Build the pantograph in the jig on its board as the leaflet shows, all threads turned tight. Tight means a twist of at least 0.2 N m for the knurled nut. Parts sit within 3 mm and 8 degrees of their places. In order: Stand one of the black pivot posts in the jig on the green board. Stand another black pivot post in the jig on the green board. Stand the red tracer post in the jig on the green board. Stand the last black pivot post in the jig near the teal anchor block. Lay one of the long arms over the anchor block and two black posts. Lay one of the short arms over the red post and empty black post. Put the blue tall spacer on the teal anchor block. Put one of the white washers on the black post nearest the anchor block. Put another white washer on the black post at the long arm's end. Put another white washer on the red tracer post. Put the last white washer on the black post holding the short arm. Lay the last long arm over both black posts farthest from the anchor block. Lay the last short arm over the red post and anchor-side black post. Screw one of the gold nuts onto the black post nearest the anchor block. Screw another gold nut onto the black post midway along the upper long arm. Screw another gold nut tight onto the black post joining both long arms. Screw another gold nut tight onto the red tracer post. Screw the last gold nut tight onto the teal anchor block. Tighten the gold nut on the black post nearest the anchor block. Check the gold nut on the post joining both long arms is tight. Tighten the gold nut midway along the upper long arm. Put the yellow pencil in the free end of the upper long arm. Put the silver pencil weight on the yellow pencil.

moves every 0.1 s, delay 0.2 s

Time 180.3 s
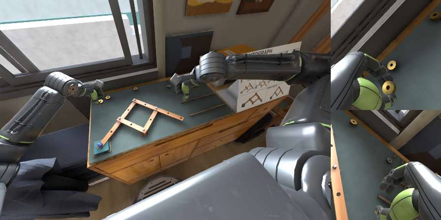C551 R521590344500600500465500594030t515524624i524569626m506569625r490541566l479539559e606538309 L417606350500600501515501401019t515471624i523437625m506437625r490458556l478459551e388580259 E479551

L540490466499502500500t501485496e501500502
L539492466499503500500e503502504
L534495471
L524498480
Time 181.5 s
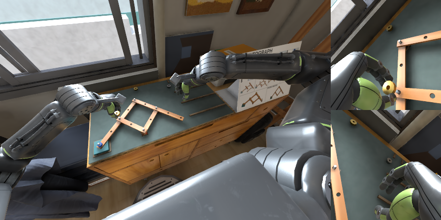C551 R521590344500600500465500594030t515524624i524569626m506569625r490541566l479539559e606538309 L446601327501600500509500400019t515471624i523436625m506437625r490457556l478459551e390582260 E479551

L499512499
L499509499
L500507499
L500505499
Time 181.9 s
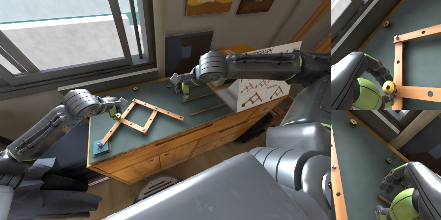C551 R521590344500600500465500594030t515524624i524569626m506569625r490541566l479539559e606538309 L445606327500600499509499400019t515471624i523436625m506437625r490457556l478459551e390584258 E479551

hold
hold
L500500498500505500500
L500500498500513500500
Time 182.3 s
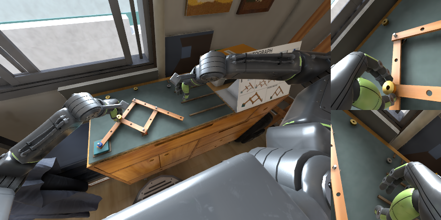C551 R521590344500600500465500594030t515524624i524569626m506569625r490541566l479539559e606538309 L445608327500600499509499400019t515471624i523436625m506437625r490457556l478459551e390585257 E479551

L500500498500529500500
L499500498500544499500t501487496i499508498m500506497
L499500499500550499500t501485495m500507497e485483488
L499499499500550499500t501484495i499509497
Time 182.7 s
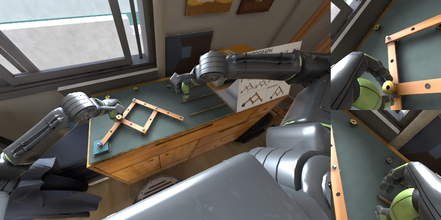C551 R521590344500600500465500594030t515524624i524569626m506569625r490541566l479539559e606538309 L445608326500600499487499401019t515471624i523436625m506437625r490457556l478459551e387584254 E479551

L499499500500550499500
L499499500500550499500
L499499499501552500500
L500499499501554500500
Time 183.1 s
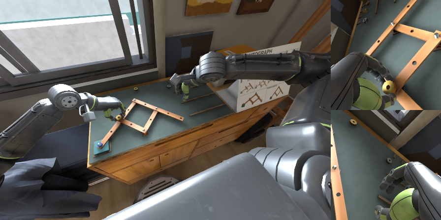C551 R521590344500600500465500594030t515524624i524569626m506569625r490541566l479539559e606538309 L445609327500600499423499436018t515470624i524436625m506438625r490457556l478459551e384579253 E479551

L500499499500556500500e526488538
L500500499500556500500t500487496i499508498
L500500499501556500500t500490497i499506498m499504498e533480539
L501499499501556500500t500489497i499507498m499505498e530466534
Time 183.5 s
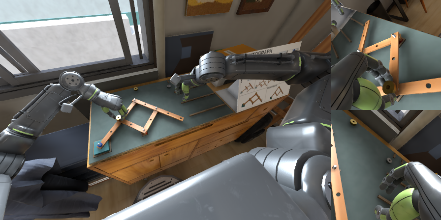C551 R521590344500600500465500594030t515524624i524569626m506569625r490541566l479539559e606538309 L445609327500600499401500511018t515470624i524436625m507438625r490457556l478459551e392576267 E479551

L500499499500546500500t500487496e525464527
L499499499500523500500t500485496i499508498m500506498
R499498498 L499499499t500487496i499507498m500505498
Lt500490497i499506498m500504498
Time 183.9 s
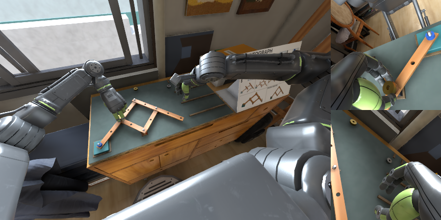C551 R521590343500600500465500594030t515524624i524569626m506569625r490541566l479539559e606538309 L445609327500600499438501578019t515471624i524437625m506438625r490457556l478459551e405563280 E479551

L499499499500500500500
hold
Lm500504499
hold
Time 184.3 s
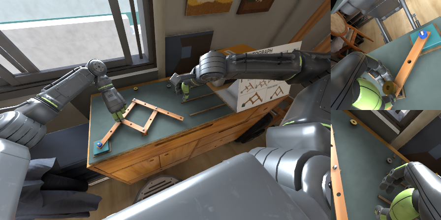C551 R521590343500600500465500594030t515524624i524569626m506569625r490541566l479539559e606538309 L445609327500600499442501581019t515471624i524437625m506438624r490457556l478459551e406562281 E479551

Lt500491498i500505499m500503499
L500499498500499500500t500497499i500502499m500501499e498496498
L501498497500497500500t500501500i500499500m500499500e496495497
L501498497500497500500t500503500i500497500m500497500e496495497
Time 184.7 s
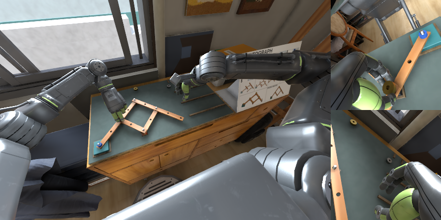C551 R521590343500600500465500594030t515524624i524569626m506569625r490541566l479539559e606538309 L445609327500600499442501582019t515471624i524436625m506438625r490457556l478459551e406562281 E479551

L500499498500495500500t500504500i500495500m500495500e495495496
L499499499500479500500e485501489
L500499499501460500500t500502500
L499499499500450500500
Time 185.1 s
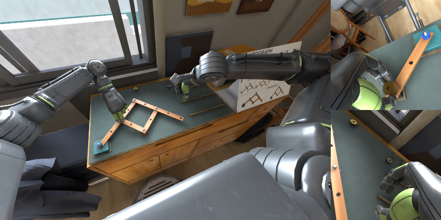C551 R521590343500600500465500594030t515524624i524569626m506569625r490541566l479539559e606538309 L446609326500600499438501578025t515474624i524434625m506435625r490457556l478459551e404560281 E479551

L499499499500448499500i500499500m500498500r500500503l500500503
L499499499501448499500r500501504l500501503
L500499499501450500500r500502507l501502506e472498466
L500498500500451500500r500501504
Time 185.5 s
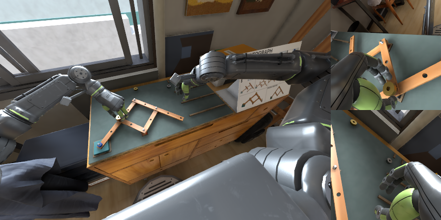C551 R521590343500600500465500594030t515524624i524569626m506569625r490541566l479539559e606538309 L446609327500600499402500522030t515476624i524431625m506432625r490457557l478459552e391563269 E479551

L500498500500454499500r500499503l500500503
L500499499501456499500r500500502l500500502
L500499499501458500500r500500502l500500502
L500499499500458500500e499511495
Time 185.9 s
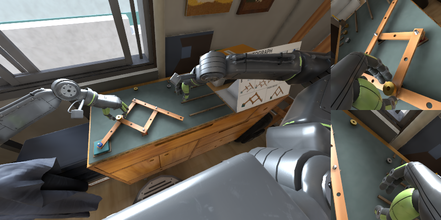C551 R521590344500600500465500594030t515524624i524569626m506569625r490541566l479539559e606538309 L446609327500600499413499451031t515476624i524430625m506430625r490459563l479461557e380561256 E479551

L500499499500455500500r500501501e507533501
L499500500500452500500r500501501e512532509
L498499500500449500500
L499499500500452500500
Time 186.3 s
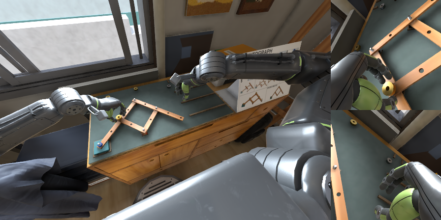C551 R521590344500600500465500594030t515524624i524569626m506569625r490541566l479539559e606538309 L446609327500600499459499409031t515476624i524430625m506430625r490459565l478461559e379566253 E479551

L500499500501470500500
L500500499500488501500
hold
hold
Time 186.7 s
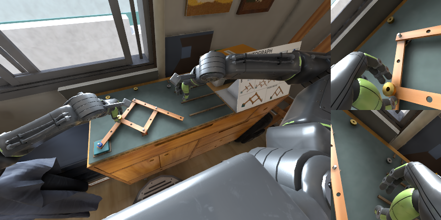C551 R521590344500600500465500594030t515524624i524569626m506569625r490541566l479539559e606538309 L445609327501600500521500402031t515476624i524430625m506430625r490460566l478461559e386572260 E479551

hold
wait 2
L499500499
hold
hold
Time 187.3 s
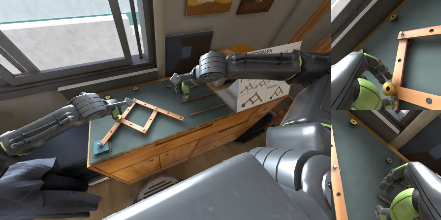C551 R521590344500600500465500594030t515524624i524569626m506569625r490541566l479539559e606538309 L445609327500600500523500403031t515476624i524430625m506430625r490460566l478461559e387572261 E479551

hold
L500499499500501499500t500496500i500504500m501504500
L500499499500502499500
Lt500496500i500504500
L499498499500501500500t500496500i500504500m500504500
L499498499500502500500t500501500i500504500m500504500
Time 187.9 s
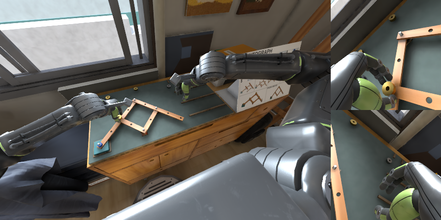C551 R521590344500600500465500594030t515524624i524569626m506569625r490541566l479539559e606538309 L445609327501600499522499402025t515474624i524434625m507434625r490460566l478461559e386572261 E479551

L500499499t500502500i500504500m500504500
L500499499501502500500i500504500m500499500
L500499499500505500500i500504500
L500499499500522500500i500505500
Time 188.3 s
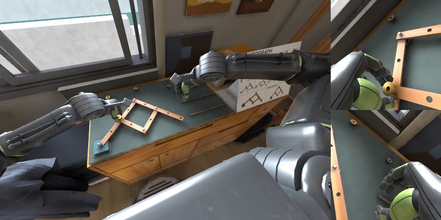C551 R521590344500600500465500594030t515524624i524569626m506569625r490541566l479539559e606538309 L445609327501600499520499402022t515475624i524438625m507437625r490460566l478461559e386572260 E479551

L500499499500541500500t500495499i499501499m500503499
L499499498500548500500t500490498i499502499m499506499r500500497l501500498
L499499498501546499500t501486497i499504498m499507498e488486486
L499499499501544499500t500486497i499505498m499507498r500500497l501500497
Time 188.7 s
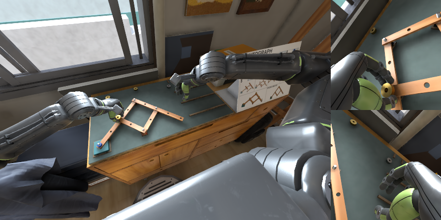C551 R521590344500600500465500594030t515524624i524569626m506569625r490541566l479539559e606538309 L446609327500600499478499402021t516474624i524440625m507436625r490460565l478461559e382571256 E479551

L499499500501543499500t499486496i499506498m500508497r500500497
L500499500500544499500t499486496m500509496l501500498
L500499499500547500500t498485496i499506498m500510496r500500497l500500498
L500499499501549500500l500500498
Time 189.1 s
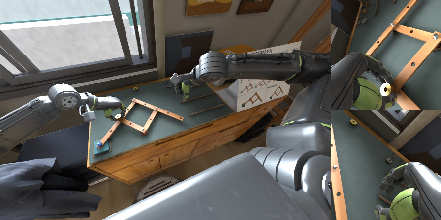C551 R521590344500600500465500594030t515524624i524569626m506569625r490541566l479539559e606538309 L446609327500600499423500436017t517471624i524441624m506436625r490460562l479461556e380567253 E479551

L500499499501551499500r500499497l500500498
L501499499500551499500
L501499498500552500500m500510496r500499498l500499498e531490537
L501499498500552500500
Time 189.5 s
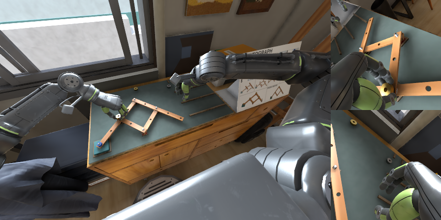C551 R521590344500600500465500594030t515524624i524569626m506569625r490541566l479539559e606538309 L445609327501600500400501504017t516471624i524442624m506437625r490459559l479460554e387569263 E479551

L501499498500552500500e537487535
L501499498500547500500t498485495r499499499l500499499e532481528
L501499498500527501500
hold
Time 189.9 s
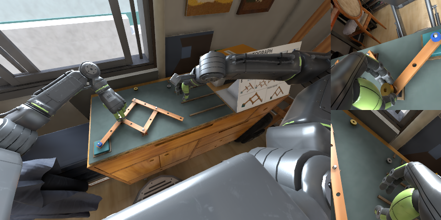C551 R521590343500600500465500594030t515524624i524569626m506569625r490541566l479539559e606538309 L446609326501600500430501572017t516471624i524442624m506437625r490459557l478459552e401565277 E479551

Lt498485496i499504499r500498499
L499499499t498486496
Lt498490498i499501500m500509497
hold
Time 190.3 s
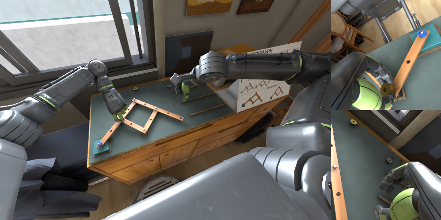C551 R521590343500600500465500594030t515524624i524569626m506569625r490541566l479539559e606538309 L446609326501600500442500582017t515471624i524442624m506436625r490457556l478459551e405561281 E479551

hold
Lt499495499i500501500m500505499
Lt500500499m500501500
Lt500502500i500498500m500498500
L500500499t500504500i500496500m500496500
Lt500505500i500489500m500494499r500501502l500501502
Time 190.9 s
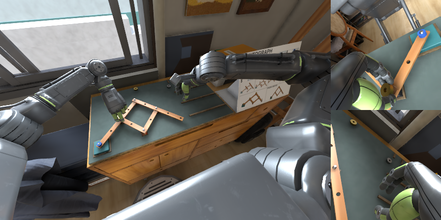C551 R521590344500600500465500594030t515524624i524569626m506569625r490541566l479539559e606538309 L445609326500600500442500582020t514473624i524442625m506436626r490457556l478459551e405561281 E479551

Lt500505500i500488500m500494499r500502505l500501504
Lt501501500r500501504l500501503
Li500497500m500499500r500503504l501501505
Lr500502504l501501504
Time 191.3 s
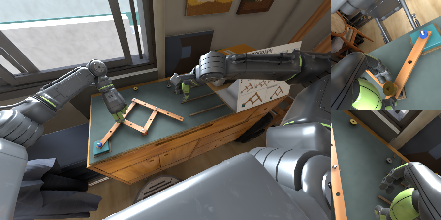C551 R521590343500600500465500594030t515524624i524569626m506569625r490541566l479539559e606538309 L446609326500600500442500582033t514478624i524430625m506429625r490458559l478460554e405561281 E479551

Ll501501504
Lm500501500
Lr500500502
hold
L499499499500489500500r500500502
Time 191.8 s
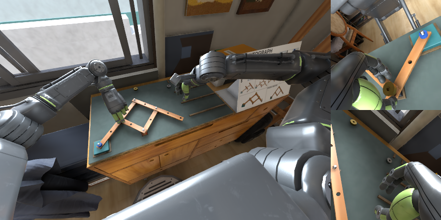C551 R521590343500600500465500594030t515524624i524569626m506569625r490541566l479539559e606538309 L446609326500600500442500582033t515477624i524429625m506429625r490460564l479461559e405561281 E479551

L499499499500468500500
L499499499500454500500e467506473
L499499499500450499500
L500498499500449499500
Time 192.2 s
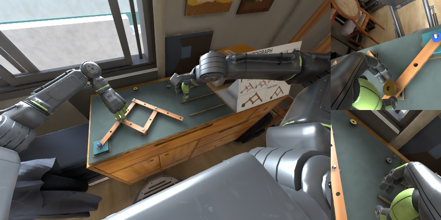C551 R521590343500600500465500594030t515524624i524569626m506569625r490541566l479539559e605538309 L445609326500600500420500560033t515477624i524429625m506430625r490460566l479461559e400562278 E479551

L500499499500449499500e468498464
L500499499500450500500
L500498499500452500500
L500499499501455499500
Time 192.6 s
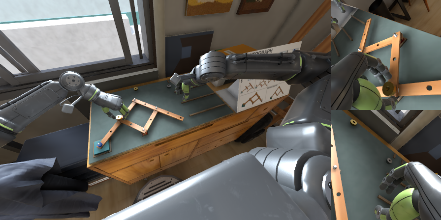C551 R521590343500600500465500594030t515524624i524569626m506569625r490541566l479539559e606538309 L446609327500600499401500488033t515477624i524429625m506430625r490460566l479461559e386563264 E479551

L500499500501457499500
L500499499500459499500
L500499499499459500500e498499497
L500499499500459500500
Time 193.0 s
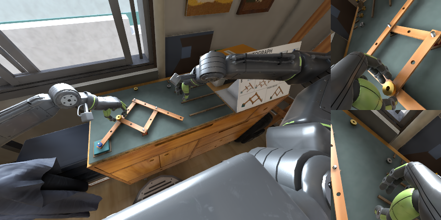C551 R521590344500600500465500594030t515524624i524569626m506569625r490541566l479539559e606538309 L446609327500600500429500429033t515477624i524429625m506430625r490460566l479461559e379560254 E479551

L500499500500458500500
L499499500500453500500
L499499500500450500500
L500499500500449500500
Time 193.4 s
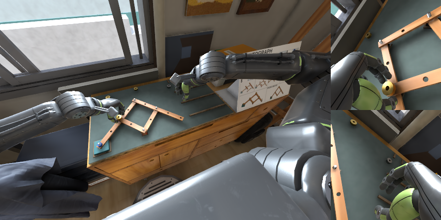C551 R521590344500600500465500594030t515524624i524569626m506569625r490541566l479539559e606538309 L445609327501600499485499401033t515477624i524429625m506430625r490460566l479461559e379560255 E479551

L500499499500457501500e525504531
L499499499500476501500
hold
hold
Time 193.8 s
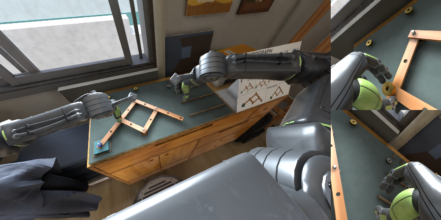C551 R521590344500600500465500594030t515524624i524569626m506569625r490541566l479539559e606538309 L445609327501600500549500413033t515477624i524429625m506430625r490460566l479461559e388563266 E479551

hold
hold
Lt500496500i500504500m500504500
L500499499499501500500
L499499499500502500500t500496500m500504500
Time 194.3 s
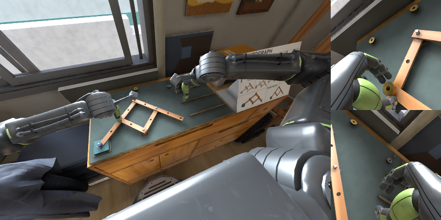C551 R521590344500600500465500594030t515524624i524569626m506569625r490541566l479539559e606538309 L445609327500600500551500414033t515477624i524429625m506430625r490460566l479461559e390563268 E479551

L499499499500502500500t500496500i500504500m500505500
L499500499500502500500t500501500
Li500503500m500505500
L500499499500501500500i500504500m500500501
